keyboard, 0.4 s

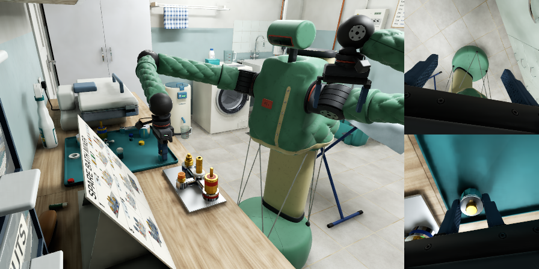R -148 494 905, 0 100 0, -44 0 90, 36. L 415 227 743, 0 100 1, -96 0 29, 110. Base. Camera 1384, 1 41 91, 100 -2 0

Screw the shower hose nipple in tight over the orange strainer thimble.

R> r4 x36
